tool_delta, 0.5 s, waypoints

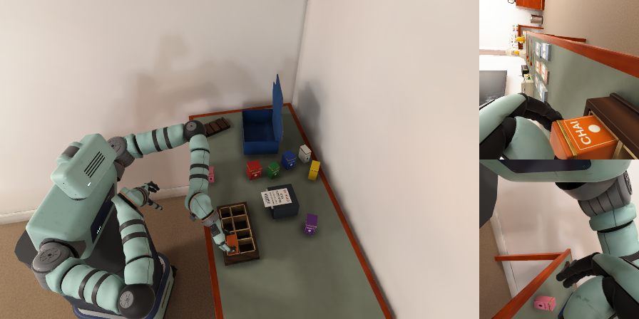R -304 969 662, 48 86 18, -35 0 94, 70, tips 13 -1 105, 18 81 106, 3 81 105. L -35 1092 551, 62 78 10, -17 1 98, 42, tips 13 -10 105, 20 -65 105, 6 -65 105. Base. Camera 1956, 0 75 66, 100 0 0

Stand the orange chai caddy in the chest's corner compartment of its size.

R500500500500500500499t500500500i500500500m500500500 L517501516502501502485t501479496i499510498m500511497 B500500500
